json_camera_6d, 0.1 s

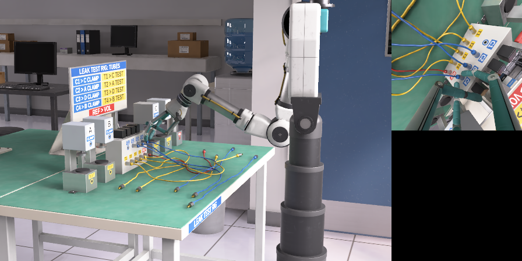R -176 36 2309, -62 70 35, -71 -69 13, 49, tips 0 53 154, 17 10 199, -17 10 199. Base. Camera 562, 0 -98 -18
{"arm": {"position": [-0.176, 0.036, 2.309], "rotation": [-0.335, 0.171, -0.926, -0.711, -0.691, 0.130], "gripper": 0.049, "thumb": [0.000, 0.053, 0.154], "index": [0.017, 0.010, 0.199], "middle": [-0.017, 0.010, 0.199]}, "base": [0.000, 0.000, 0.000]}

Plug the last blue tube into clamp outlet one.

{"arm": {"position": [-0.148, 0.025, 2.260], "rotation": [-0.260, 0.174, -0.950, -0.730, -0.680, 0.075], "gripper": 0.049, "thumb": [0.000, 0.053, 0.154], "index": [0.017, 0.009, 0.200], "middle": [-0.017, 0.010, 0.199]}, "base": [0.000, 0.000, 0.000]}
